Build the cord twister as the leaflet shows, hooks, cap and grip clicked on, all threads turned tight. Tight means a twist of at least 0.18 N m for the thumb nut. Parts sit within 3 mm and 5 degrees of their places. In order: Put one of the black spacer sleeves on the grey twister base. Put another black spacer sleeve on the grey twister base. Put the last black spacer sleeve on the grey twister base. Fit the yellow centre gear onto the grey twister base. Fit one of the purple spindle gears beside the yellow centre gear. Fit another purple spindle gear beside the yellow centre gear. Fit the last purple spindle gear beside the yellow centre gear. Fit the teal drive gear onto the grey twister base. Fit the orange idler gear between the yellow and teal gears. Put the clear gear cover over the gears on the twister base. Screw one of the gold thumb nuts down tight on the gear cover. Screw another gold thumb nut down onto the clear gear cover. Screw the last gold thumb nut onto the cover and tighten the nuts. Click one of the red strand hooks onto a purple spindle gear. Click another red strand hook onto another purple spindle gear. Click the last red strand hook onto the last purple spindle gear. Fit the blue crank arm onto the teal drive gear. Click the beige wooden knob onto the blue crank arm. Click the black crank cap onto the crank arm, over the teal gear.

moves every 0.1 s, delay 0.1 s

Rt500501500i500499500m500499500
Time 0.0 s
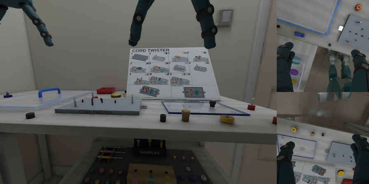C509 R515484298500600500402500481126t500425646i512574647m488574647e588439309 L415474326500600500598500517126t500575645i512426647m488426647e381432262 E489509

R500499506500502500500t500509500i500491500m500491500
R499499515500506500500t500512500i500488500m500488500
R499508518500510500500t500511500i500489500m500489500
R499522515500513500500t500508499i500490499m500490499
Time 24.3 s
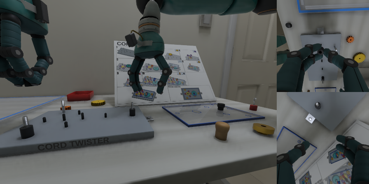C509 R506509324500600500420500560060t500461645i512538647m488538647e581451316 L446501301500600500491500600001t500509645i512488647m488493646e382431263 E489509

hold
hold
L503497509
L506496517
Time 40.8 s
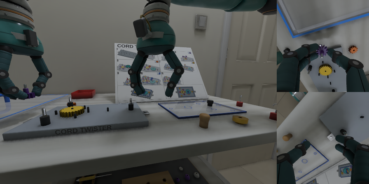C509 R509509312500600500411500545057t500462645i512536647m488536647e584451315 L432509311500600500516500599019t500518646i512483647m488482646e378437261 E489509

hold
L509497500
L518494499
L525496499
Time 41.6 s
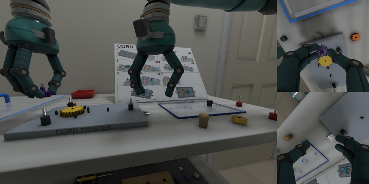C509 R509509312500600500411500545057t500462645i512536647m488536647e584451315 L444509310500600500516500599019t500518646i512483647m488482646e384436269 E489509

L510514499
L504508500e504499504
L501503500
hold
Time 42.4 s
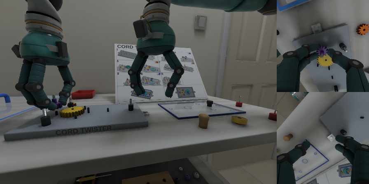C509 R509509312500600500411500545057t500462645i512536647m488536647e584451315 L450515309500600499519501598019t500518646i512483647m488482646e387437273 E489509

L501502500
L500504500
L500507500500499500500
L500507500500494500500
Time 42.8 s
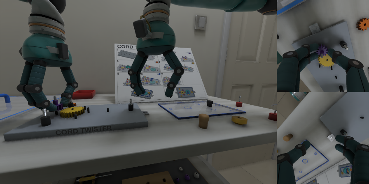C509 R509509312500600500411500545057t500462645i512536647m488536647e584451315 L450516309499600499527502596019t500518646i512483647m488482646e388437274 E489509

L499505500500490500500
L499505500500492500500
L500505500
hold
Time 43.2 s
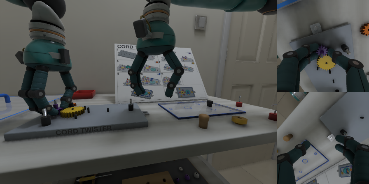C509 R509509312500600500411500545057t500462645i512536647m488536647e584451315 L450519309499600498517502599019t500518646i512483647m488482646e388439275 E489509

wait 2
L500500499t500498500i500502500m500501500
L500499499t500501500i500499500m500499500
L500498500t500502500i500498500m500498500
L500494500t500503500i500496500m500496500
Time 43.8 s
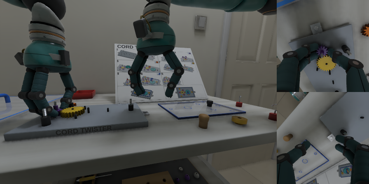C509 R509509312500600500411500545057t500462645i512536647m488536647e584451315 L450519309499600499516502599020t500519646i512482647m488482647e388438275 E489509

L500487500t500504500i500495500m500495500
L497477499t500506500i500494500m500495500
L490472496500501500500m500496500
L473478488500506500500e479494471
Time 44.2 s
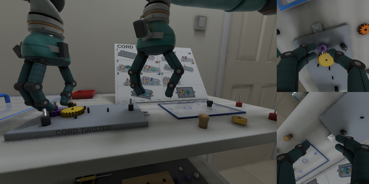C509 R509509312500600500411500545057t500462645i512536647m488536647e584451315 L449514309499600498517502599029t500523646i512477647m488477647e387437273 E489509

L455488479500513500500e467503458
L446495475500520500500e462510449
L445499474500525500500e465514446
L446501474499527500500e470517445
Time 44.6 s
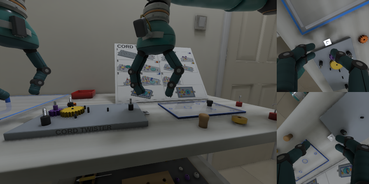C509 R509509312500600500411500545057t500462645i512536647m488536647e584451315 L430507301499600499538501593034t500526646i512475647m488475647e371439251 E489509

L446500475499528500500e475518444
L445500475500528500500
L445500474500528500500
L446501475500527500500
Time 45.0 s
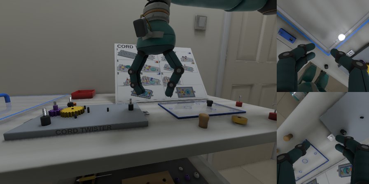C509 R509509312500600500411500545057t500462645i512536647m488536647e584451315 L409507291499600499568501574035t500526646i512474647m488475647e364445232 E489509

L446501475500528500500
L445500475500528500500
L444500475500528500500e503518460
L445500475500528500500e504520465
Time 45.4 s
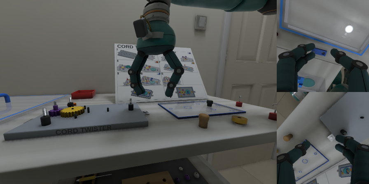C509 R509509312500600500411500545057t500462645i512536647m488536647e584451315 L385507281500600500591501541035t500526646i512474647m488475647e362453210 E489509

L446501475500528500500
L446502475500528500500
L448504477500528501500
L456507480500528501500e504507487
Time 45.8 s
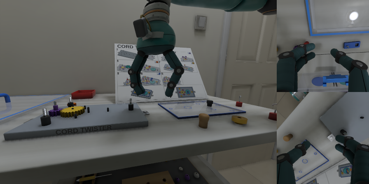C509 R509509312500600500411500545057t500462645i512536647m488536647e584451315 L362507270500600500600500502035t500526646i512474647m488475647e364459196 E489509

L465509484500527500500e503507490
L476511489500523500500e502506493
L486510493500517500500
L493506497500510501500
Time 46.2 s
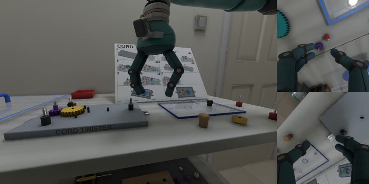C509 R509509312500600500411500545057t500462645i512536647m488536647e584451315 L346511263501600500594499465035t500526646i512474647m488475647e365462192 E489509

hold
hold
hold
hold
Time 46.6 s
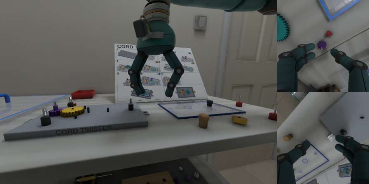C509 R509509312500600500411500545057t500462645i512536647m488536647e584451315 L344513262500600499590500457035t500526646i512474647m488475647e365462191 E489509

L500507500
L499515499
L499519499
L499518499
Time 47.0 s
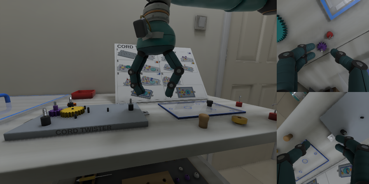C509 R509509312500600500411500545057t500462645i512536647m488536647e584451315 L344518262500600499590500457035t500526646i512474647m488475647e365462191 E489509

L499515500
L500512500
L500507500
hold
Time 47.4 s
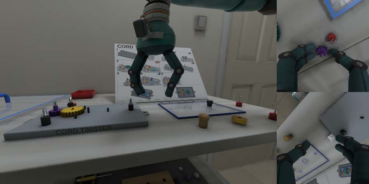C509 R509509312500600500411500545057t500462645i512536647m488536647e584451315 L344522262500600500590500457034t500526646i512475647m488475647e365462191 E489509

hold
L500501500500500499500t500494500i500505500m500505500
L500500500
Lt500494500i500505500m500505500
Lt500494500i500505500m500505500
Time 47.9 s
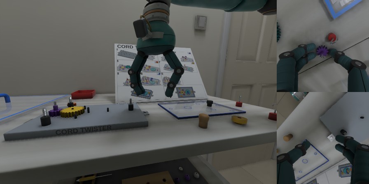C509 R509509312500600500411500545057t500462645i512536647m488536647e584451315 L344522262500600500590500457028t500522646i512477647m488478647e365462191 E489509

Lt500494500i500505500m500505500
Lt500494500i500505500m500505500
Lt500498499i500501499m500502499
L500499500t500495497i500504498m500504498
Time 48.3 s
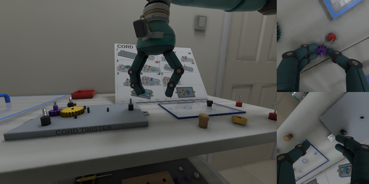C509 R509509312500600500411500545057t500462645i512536647m488536647e584451315 L344522262500600500590500457020t500518646i512481647m488481647e365462191 E489509

L500495500t500492496i500506497m500506497e500502500
L500487501500501500500t500490496i500507498m500507498e500504499
L500476503500505500500t500491497
L499468507500511500500
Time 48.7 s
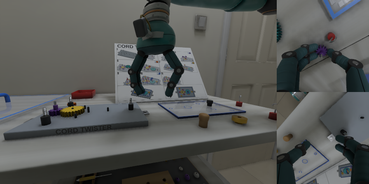C509 R509509312500600500411500545057t500462645i512536647m488536647e584451315 L344518262500600500590500456018t500517645i512481646m488482646e365462191 E489509

L498464519500517500500
L501466530500521500500
L520478535500524500500
L541492533500524500500e495492524
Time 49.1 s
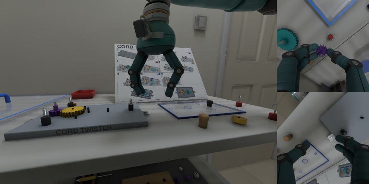C509 R509509312500600500411500545057t500462645i512536647m488536647e584451315 L344505270500600500578500437018t500517645i512481646m488481647e363458199 E489509

L553499529500523500500e496495521
L556500525500523500500e497494521
L557500522500524499500
L557500521500524499500
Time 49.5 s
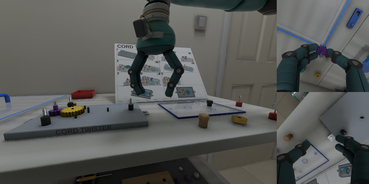C509 R509509312500600500411500545057t500462645i512536647m488536647e583451315 L364503282499600500551500414018t500517645i512481646m488481647e361455208 E489509

L557500521500523499500
L557500521501523499500
L558500521501523499500
L558500520500523499500e508481543
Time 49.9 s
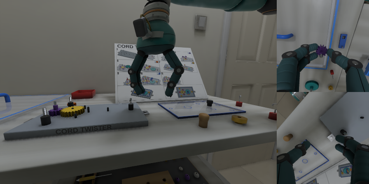C509 R509509312500600500411500545057t500462645i512536647m488536647e584451315 L392503292500600500514500401018t500517645i512481646m488481647e362447226 E489509

L557500520500523499500e512479545
L557499521500524500500
L557500521500523500500
L557500521501523499500e525484549
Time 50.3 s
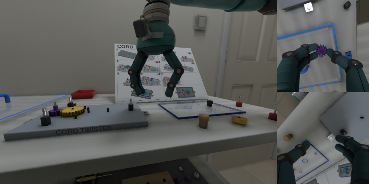C509 R509509312500600500411500545057t500462645i512536647m488536647e584451315 L414504299499600499483499401018t500517645i512481646m488481647e367441242 E489509

L557500520501523499500e529485547
L557499520500524499500e534487547
L558500518500524499500e537492546
L557500515501523499500e538494541
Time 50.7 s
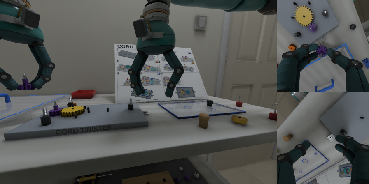C509 R509509312500600500411500545057t500462645i512536647m488536647e583451315 L439503308500600499450499413018t500517645i512481646m488481647e380434263 E489509

L553502503501523499500e534495532
L545505491500524500500
L527515484500524500500
L511525483500523499500
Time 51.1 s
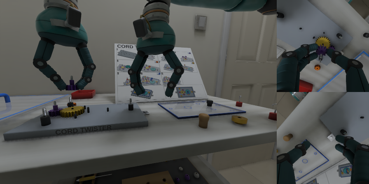C509 R509509312500600500411500545057t500462645i512536647m488536647e583451315 L461505309499600500423499436018t500517645i512481646m488481647e395432277 E489509

L502525487500519499500
L500518493500514499500
L500509497500507500500
L500503499500502500500
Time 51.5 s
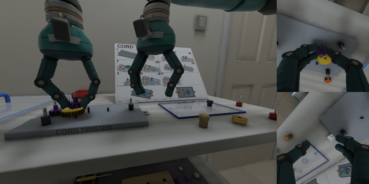C509 R509509312500600500411500545057t500462645i512536647m488536647e584451315 L464514304500600500408500460018t500517645i512481646m488481647e395437280 E489509

hold
hold
L500501500500502500500e497506501
L499501500500505499500e495516503
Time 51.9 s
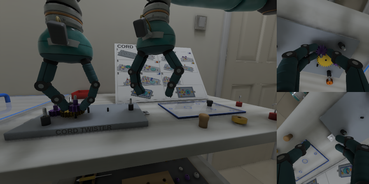C509 R509509312500600500411500545057t500462645i512536647m488536647e584451315 L464515303500600500408500462018t500517645i512481646m488481647e395438281 E489509

L499501500501505499500e491521503
L503502498501507500500e493536509
L506503497500509501500e495560516
L501502500500506500500e496577513
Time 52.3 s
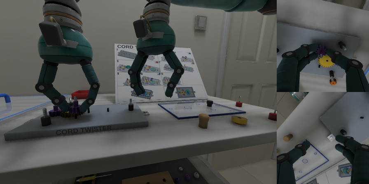C509 R509509312500600500411500545057t500462645i512536647m488536647e584451315 L465515303501600501404501471018t500517645i512481646m488481647e392447283 E489509

L494500503501501498500e496567504
L494501502e499540500
L498503500e501516500
L501506500e502508501
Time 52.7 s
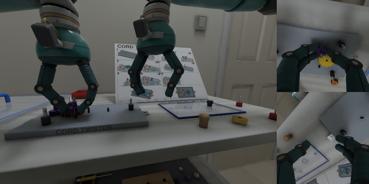C509 R509509312500600500411500545057t500462645i512536647m488536647e584451315 L463516304502600501404503473018t500517645i512481646m488481647e391473286 E489509

L501507500500498501500e501507501
L500506500500495501500
L500506500500494500500
L500508500
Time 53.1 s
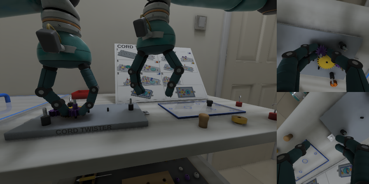C509 R509509312500600500411500545057t500462645i512536647m488536647e584451316 L463517304502600502405502469018t500516645i512481646m488482647e391476286 E489509

L500507500499498500500
hold
L501502499500500500500
hold
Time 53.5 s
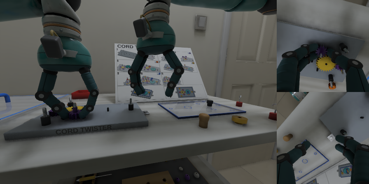C509 R509509312500600500411500545057t500462645i512536647m488536647e584451315 L463519304501600502406502467018t500517645i512482646m488482646e391477286 E489509

hold
L501497499
L501493499
L501490499
